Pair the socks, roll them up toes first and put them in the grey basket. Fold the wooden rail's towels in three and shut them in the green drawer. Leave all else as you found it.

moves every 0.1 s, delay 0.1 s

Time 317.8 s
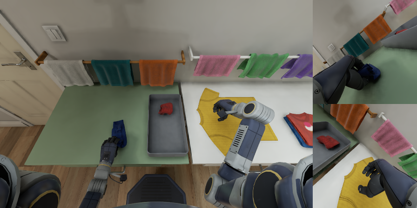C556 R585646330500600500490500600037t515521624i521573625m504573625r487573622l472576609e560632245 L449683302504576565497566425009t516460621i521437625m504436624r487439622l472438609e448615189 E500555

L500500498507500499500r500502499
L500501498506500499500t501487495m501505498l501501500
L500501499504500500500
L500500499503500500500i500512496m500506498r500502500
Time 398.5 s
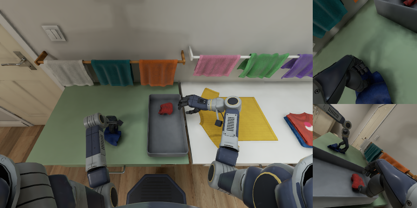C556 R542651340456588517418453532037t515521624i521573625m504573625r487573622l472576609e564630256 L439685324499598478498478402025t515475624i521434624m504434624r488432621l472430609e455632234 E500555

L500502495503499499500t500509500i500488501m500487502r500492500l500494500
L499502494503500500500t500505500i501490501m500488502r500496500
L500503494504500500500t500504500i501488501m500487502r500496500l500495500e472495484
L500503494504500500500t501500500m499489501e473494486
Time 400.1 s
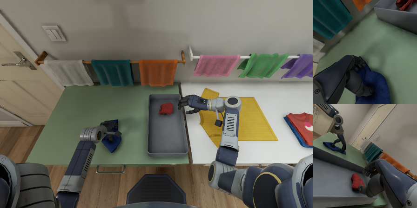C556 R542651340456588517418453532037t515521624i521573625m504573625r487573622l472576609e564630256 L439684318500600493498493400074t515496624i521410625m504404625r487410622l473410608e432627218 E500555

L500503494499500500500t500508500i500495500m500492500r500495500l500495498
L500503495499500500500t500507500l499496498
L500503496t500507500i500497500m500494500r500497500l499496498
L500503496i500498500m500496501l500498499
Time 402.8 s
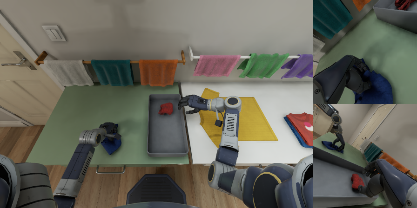C556 R542651340456588517418453532037t515521624i521573625m504573625r487573622l472576609e564630256 L439685316500600492499492400033t515477624i521431625m504425625r488432622l472430609e430626216 E500555

L499499500489500501500t500495499r500502500l500502500
L499499501488500501500t499509502i500493501m500501501r500495500l500495500
L499499501487500501500
L500500500486500500500
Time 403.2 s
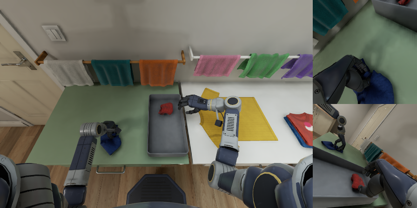C556 R542651340456588517418453532037t515521624i521573625m504573625r487573622l472576609e564630256 L438684316499597475499475403027t515473624i521432625m504429624r488431622l472428609e447632229 E500555

L501501499487501500500t500501500i500500501m499501501r500501500l500501500
L501501500491501500500
L499502501495500501500t500496500i500503500m500502501r500504500l500504500
L499503502t500493499m500499500r500506500l500506500
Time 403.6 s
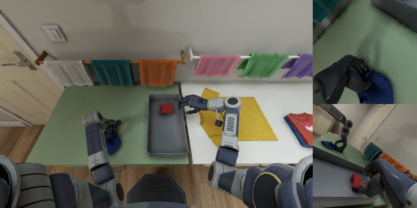C556 R542651340456588517418453532037t515521624i521573625m504573625r487573622l472576609e563630255 L438683316500592461498461408030t515477624i521431625m504432625r488430622l472427609e465631241 E500555

L499503502500500500500t500497500m500501501r500502500l500503500
L499504499505500500500t500497499i500502500m500499501r500505500l500506500
L498504498510500501500t501493499i500504500m500500501r500504500
L497503498513500500500t500499500i500498500m500498501e436503457
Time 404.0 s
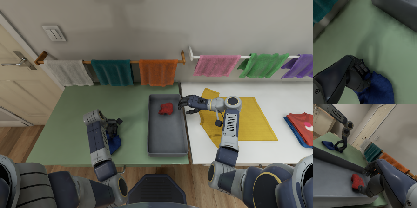C556 R542651340456588517418453532037t515521624i521573625m504573625r487573622l472576609e564630255 L439684317500592462498462408021t515472624i520436625m504436624r488435621l472433610e465631241 E500555

L497503498514500499500t500494499i500501500m500499501r500502500l501502500
L498503496513500499500t501489497i500504499m500501501r500502500l501502500
L500504496512500499500t501485495i500506498m500502500
L501503497509499499500t502484494i500508498m500504500r500502500l500502500
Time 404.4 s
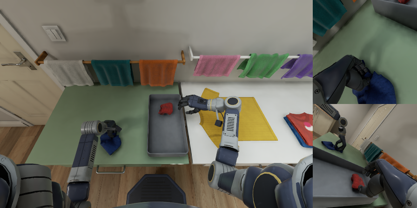C556 R542651340456588517418453532037t515521624i521573625m504573625r487573622l472576609e564630256 L438685317499598483498482402007t516462622i520440624m504439623r488439622l473437609e435629222 E500555

L501502497506499499500t501486495i500508498m500503500r500502500l500502500
Lt502486495i500509498m500503500
L501502498502500499500t502485494i500510497m500504499r500502500l500502500
Lt502484493i499512496m500505499r500503500l500503500
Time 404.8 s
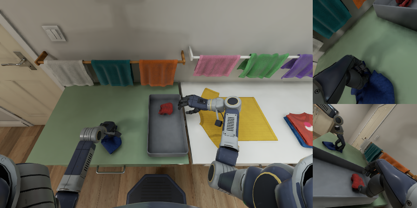C556 R542651340456588517418453532037t515521624i521573625m504573625r487573622l472576609e564630256 L438686317499599490498490401000t516457621i521441624m504441623r488441621l473439609e432627219 E500555

hold
Lm501505499r500502500
L500502499t502483493i500513496m501505499l500501500
Lt502483492r500501500l500501500
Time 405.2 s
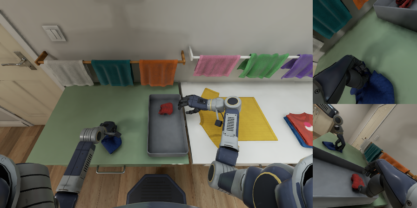C556 R542651340456588517418453532037t515521624i521573625m504573625r487573622l472576609e564630256 L438686317500600491498491400000t516457621i520442624m504442623r488444621l473442609e431627219 E500555

L500502499501500500500t502482492i500513495m500506498r500502500l500502500
Li499514495
Lt502481491
Lr500501500l500501500
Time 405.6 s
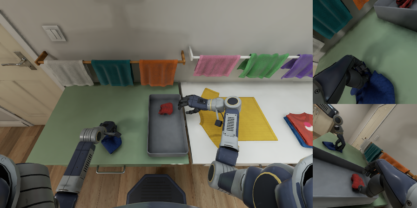C556 R542651340456588517418453532037t515521624i521573625m504573625r487573622l472576609e564630256 L438685318500600492498492400000t516457622i521442625m504444624r488447621l472445609e431627218 E500555

Lm500506498
hold
Lt502480491
Li499514494r500501500l500501500
hold
Li499515494m501506498
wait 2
L500499498501501499500
L501495497502501499500
L501489497503500500500t502480491
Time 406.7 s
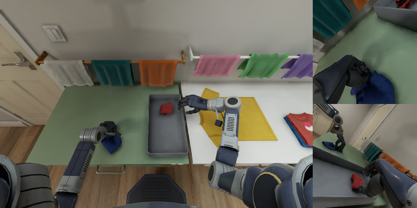C556 R542651340456588517418453532037t515521624i521573625m504573625r487573622l472576609e564630256 L438685318500600493497493400000t516457622i521442625m505444625r488448621l472446609e430626217 E500555

L500484498505501500500m500507497
L500482498506501499500r500501500l500501500
L500481499506501499500t502479491i499516494
L501481500505501499500
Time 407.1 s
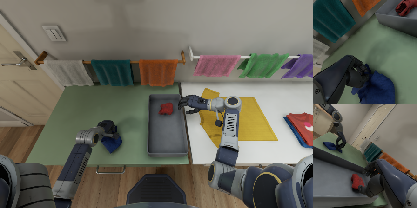C556 R542651340456588517418453532037t515521624i521573625m504573625r487573622l472576609e564630256 L438678317500600500497500400000t516456622i521442625m504444625r488448621l472446609e427624213 E500555

L501482501505500500500
L500482503506500500500t502479490i499518494m500508497r500501500l500501500
L501481504506501499500i499518493
L501482505506501499500r500501500
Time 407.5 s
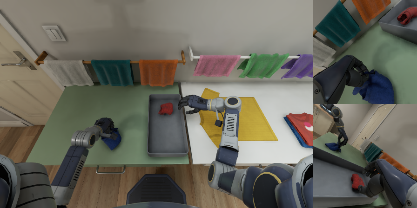C556 R542651340456588517418453532037t515521624i521573625m504573625r487573622l472576609e564630255 L438671319501600508496508400000t517456622i521441626m504444625r488449622l472447609e426623211 E500555

L500483506506500500500t502478489i498518492m501509496r500501500l500501500
L500483506505500500500e498500501
L501485507505500500500
L501488506504500500500
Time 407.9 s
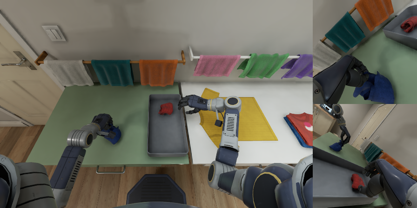C556 R542651340456588517418453532037t515521624i521573625m504573625r487573622l472576609e564630256 L439662322501599517495517402000t516456622i519442626m504445625r488450622l472448610e426622211 E500555

L501491504503500500500
L501495501
hold
hold
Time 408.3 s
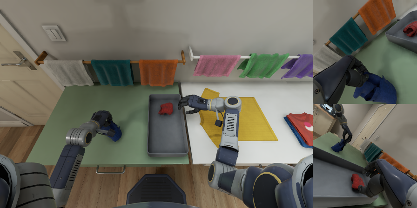C556 R542651340456588517418453532037t515521624i521573625m504573625r487573622l472576609e564630256 L439659324501598520495520402000t516456622i519442626m504445625r488450622l472448609e426623211 E500555

hold
hold
hold
hold
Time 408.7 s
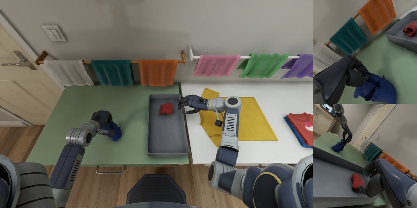C556 R542651340456588517418453532037t515521624i521573625m504573625r487573622l472576609e564630256 L439659324501598520495520402000t516456622i519442626m504445625r488450622l472448609e426623211 E500555

hold
hold
hold
hold
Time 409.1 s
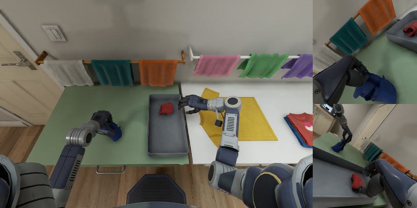C556 R542651340456588517418453532037t515521624i521573625m504573625r487573622l472576609e564630256 L439659324501598520495520402000t516456622i519442626m504445625r488450622l472448609e426623211 E500555

hold
Lt503477488i501520492
Lt504472485i500522491m501510495e506502501
Lt503471484m501511495e514505500
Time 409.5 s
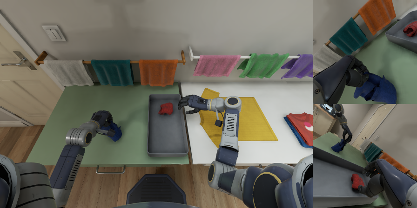C556 R542651340456588517418453532037t515521624i521573625m504573625r487573622l472576609e564630256 L439660324501598520495520402000t517455622i526444626m504445625r488450622l472448609e427623211 E500555

Lt503472484r500501500e519507501
Li490517492m501510495l500501500e520507501
Lr500501500e519506502
L500496500t502474485e515504502
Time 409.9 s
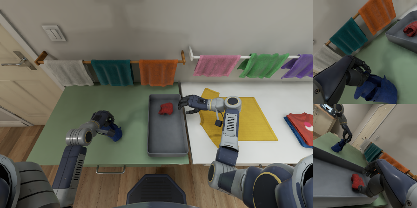C556 R542651340456588517418453532037t515521624i521573625m504573625r487573622l472576609e564630256 L439659324501598520495520402000t518453621i530446625m504446625r488451622l472449610e435626211 E500555

L500491500501501500500e511503502
L500485501502501500500e507503502
L500481502503501499500
L500477503504501499500
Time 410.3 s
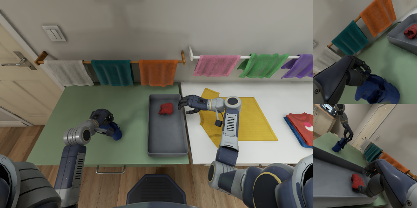C556 R542651340456588517418453532037t515521624i521573625m504573625r487573622l472576609e564630256 L439654325502597523494523403000t518453621i530446625m504446625r488451622l472449609e438627212 E500555

L501475504504501500500
L501475505504501500500
L501475506504501500500
L501476507504501500500
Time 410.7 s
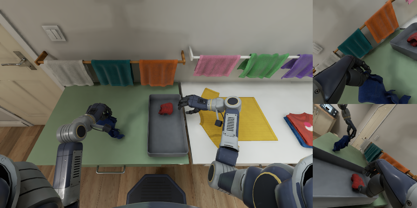C556 R542651340456588517418453532037t515521624i521573625m504573625r487573622l472576609e564630256 L439644327502596528493528404000t518453621i530446625m504446625r488451622l472449609e440628215 E500555

L502477508504501499500
L502477509504501499500
L501477509503501500500
L502478510502501500500
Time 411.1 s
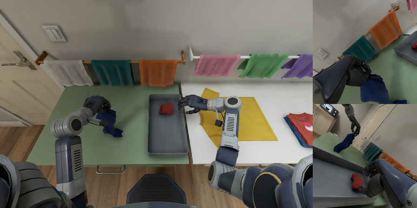C556 R542651340456588517418453532037t515521624i521573625m504573625r487573622l472576609e564630256 L440634332504594534492534406000t518453621i530446625m504446625r488451622l472449609e446630222 E500555

L502478512502501500500
L502478514502501500500
L503478516502500500500
L504479517502501500500
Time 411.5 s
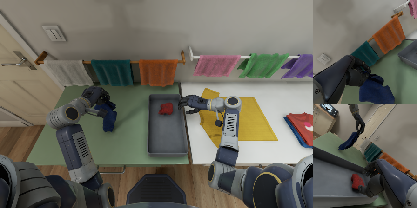C556 R542651340456588517418453532037t515521624i521573625m504573625r487573622l472576609e564630255 L441624338504593536490537407000t518453621i530446625m504446625r488451622l472449609e457632237 E500555

L503481517502501500500
L502483518502501500500
L503484519502501500500
L503487520e514489528
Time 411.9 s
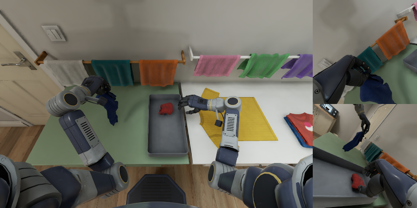C556 R542651340456588517418453532037t515521624i521573625m504573625r487573622l472576609e564630255 L442615348505592539489539409000t518453621i530446625m504446625r488451622l472449609e467628256 E500555

L503490520502500500500e513489525
L503492520e509490522
L502494520
L501495518500500500500
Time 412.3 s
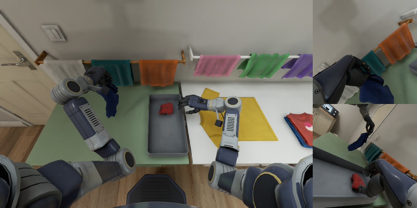C556 R542651340456588517418453532037t515521624i521573625m504573625r487573622l472576609e564630255 L443612356505591540489541409000t518453621i530446625m504446625r488451622l472449609e471625264 E500555

L501497514
L500498508
hold
hold
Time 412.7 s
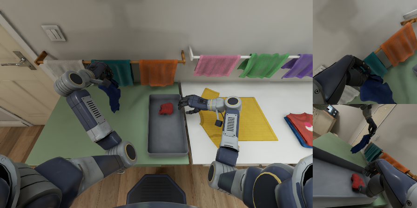C556 R542651340456588517418453532037t515521624i521573625m504573625r487573622l472576609e564630255 L444611362505592540488540409000t518453621i530446625m504446625r488451622l472449609e472622270 E500555

hold
L500500499
hold
hold
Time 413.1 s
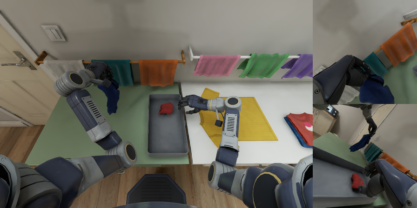C556 R542651340456588517418453532037t515521624i521573625m504573625r487573622l472576609e564630255 L444611362505591540489541409000t518453621i530446625m504446625r488451622l472449609e472622270 E500555

hold
hold
hold
hold
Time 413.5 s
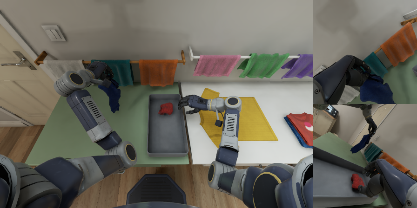C556 R542651340456588517418453532037t515521624i521573625m504573625r487573622l472576609e564630255 L444611362505591540489541409000t518453621i530446625m504446625r488451622l472449609e472622270 E500555

hold
hold
hold
hold
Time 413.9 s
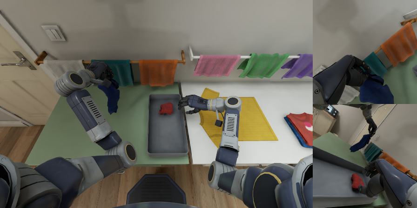C556 R542651340456588517418453532037t515521624i521573625m504573625r487573622l472576609e564630255 L444611362505591540489541409000t518453621i530446625m504446625r488451622l472449609e472622270 E500555

hold
hold
hold
hold
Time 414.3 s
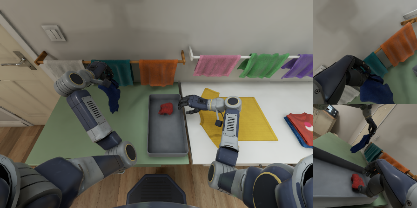C556 R542651340456588517418453532037t515521624i521573625m504573625r487573622l472576609e564630255 L444611362505591540489541409000t518453621i530446625m504446625r488451622l472449609e472622270 E500555

hold
hold
hold
hold
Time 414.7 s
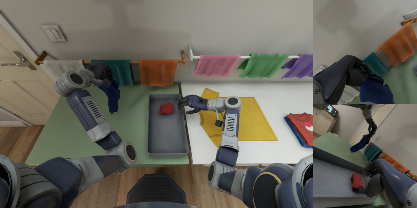C556 R542651340456588517418453532037t515521624i521573625m504573625r487573622l472576609e564630255 L444611362505591540489541409000t518453621i530446625m504446625r488451622l472449609e472622270 E500555

hold
hold
hold
hold
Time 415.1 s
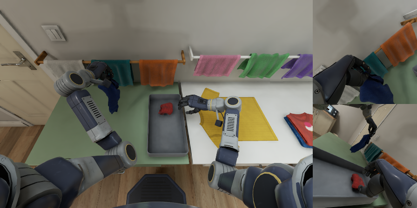C556 R542651340456588517418453532037t515521624i521573625m504573625r487573622l472576609e564630255 L444611362505591540489541409000t518453621i530446625m504446625r488451622l472449609e472622270 E500555

hold
hold
hold
hold
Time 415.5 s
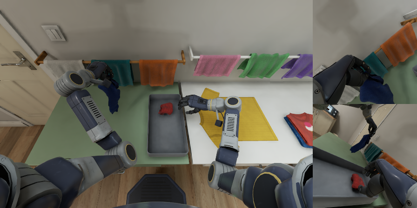C556 R542651340456588517418453532037t515521624i521573625m504573625r487573622l472576609e564630255 L444611362505591540489541409000t518453621i530446625m504446625r488451622l472449609e472622270 E500555

hold
L500500499500503500500
L500500500500505500500
L500501502499508500500
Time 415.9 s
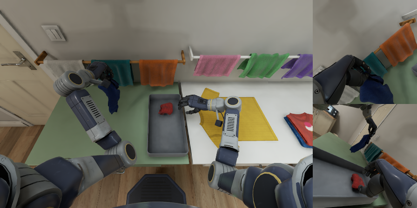C556 R542651340456588517418453532037t515521624i521573625m504573625r487573622l472576609e564630255 L444611362506591540486540410000t518453621i530446625m504446625r488451622l472449609e472622270 E500555

L500502503499510500500
L500502503499512501500
L500502503499513501500
L500503503499513501500
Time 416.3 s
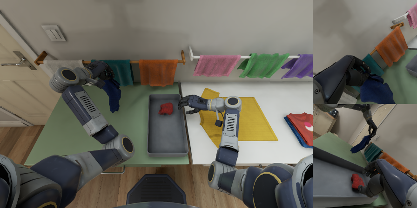C556 R542651340456588517418453532037t515521624i521573625m504573625r487573622l472576609e564630255 L444612363511592537471539412000t518452621i530446625m504446625r488451622l472449609e470620275 E500555

L501503503499513501500
L501502503499513501500
L500502503499513500500
L500503503499513500500
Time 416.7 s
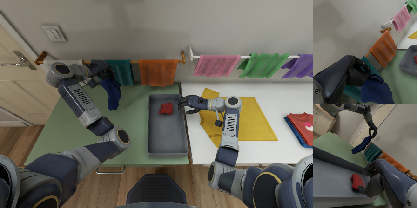C556 R542651340456588517418453532037t515521624i521573625m504573625r487573622l472576609e564630255 L445614365517593532454536419000t518452621i530446625m504446625r488451622l472449609e466617281 E500555

L501502503499513501500
L501502504499513501500
L501503504499513501500e491487515
L501502503499513501500
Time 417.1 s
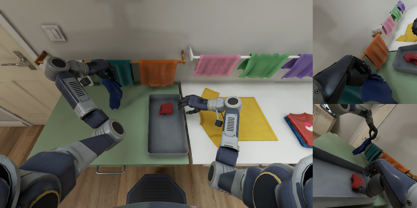C556 R542651339456588517418453532037t515521624i521573625m504573625r487573622l472576609e564630255 L445616367522594526438534430000t518452621i530446625m504446625r488451622l472449609e461613287 E500555

L501502503499513501500
L501502503499512501500
L500502502499511501500
L500501502499509501500
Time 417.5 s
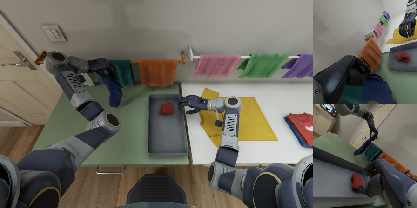C556 R542651339456588517418453532037t515521624i521573625m504573625r487573622l472576609e564630255 L446617368525595520425532442000t518452621i530446625m504446625r488451622l472449609e456608293 E500555

L501501501499506500500
L501500500500503500500
hold
L500499499500500500500
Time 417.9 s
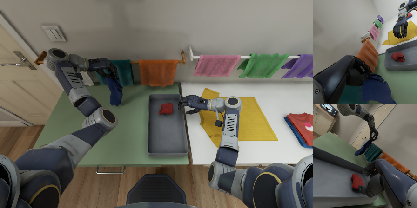C556 R542651339456588517418453532037t515521624i521573625m504573625r487573622l472576609e564630255 L446618369526595517420531448000t518452621i530446625m504446625r488451622l472449609e454605295 E500555

hold
hold
hold
L500499498
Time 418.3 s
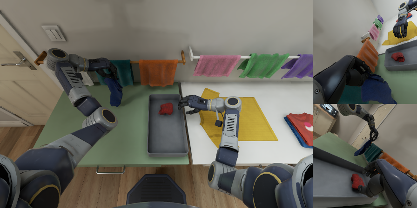C556 R542651339456588517418453532037t515521624i521573625m504573625r487573622l472576609e564630255 L446618369526595517420531448000t518452621i530446625m504446625r488451622l472449609e454605295 E500555

hold
hold
hold
hold
hold
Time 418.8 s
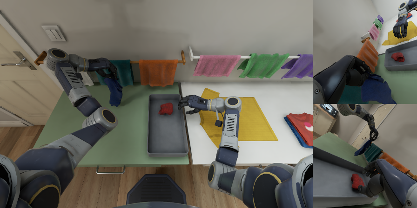C556 R542651339456588517418453532037t515521624i521573625m504573625r487573622l472576609e564630255 L446618369526595517420531448000t518452621i530446625m504446625r488451622l472449609e454605295 E500555

hold
hold
hold
L500504498
L500510497
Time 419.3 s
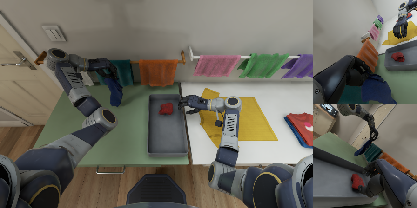C556 R542651339456588517418453532037t515521624i521573625m504573625r487573622l472576609e564630255 L446618369526595517420531448000t518452621i530446625m504446625r488451622l472449609e454605295 E500555

L500515495
L500516492
L500514487500499500500
L500512482500498500500
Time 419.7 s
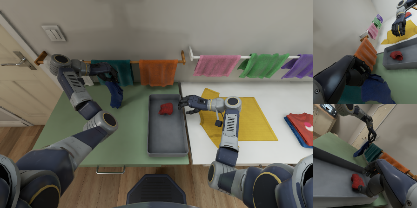C556 R542651339456588517418453532037t515521624i521573625m504573625r487573622l472576609e564630255 L446624367526595517420531448000t518452621i530446625m504446625r488451622l472449609e454608292 E500555

L500509478501498500500
L500508476501498499500
L501509476500497499500
L501510477500497499500e509513482
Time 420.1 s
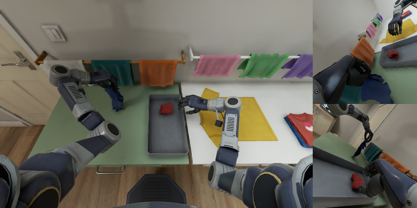C556 R542651339456588517418453532037t515521624i521573625m504573625r487573622l472576609e564630255 L446629358526595519423532445000t518452621i530446625m504446625r488451622l472449609e457617283 E500555

L501510478501497499500
L501511479500497499500
L501512479500496499500
L501513480501496499500
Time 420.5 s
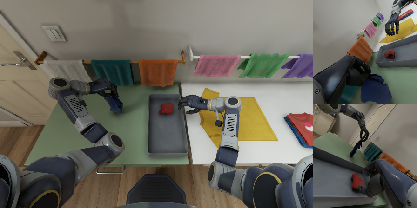C556 R542651340456588517418453532037t515521624i521573625m504573625r487573622l472576609e564630255 L447634348526594521426534442000t518452621i530446625m504446625r488451622l472449609e460623273 E500555

L501514480501496499500
L501515481501495499500
L501515482501495499500
L501516482501495499500
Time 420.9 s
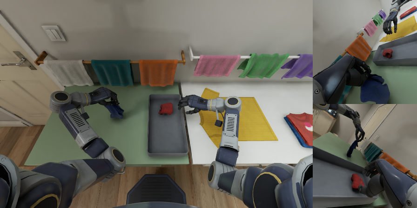C556 R542651340456588517418453532037t515521624i521573625m504573625r487573622l472576609e564630255 L447640340526593524431536437000t518452621i530446625m504446625r488451622l472449609e461628260 E500555

L501517482501495499500
L501517482501495498500
L500517483501495498500
L500517483501496499500
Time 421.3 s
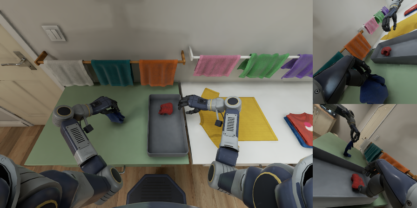C556 R542651340456588517418453532037t515521624i521573625m504573625r487573622l472576609e564630255 L448648333526592528437538432000t518452621i530446625m504446625r488451622l472449609e459632243 E500555

L500517483501496499500
L501517483501495499500
L501517482501495499500
L501517482501495499500
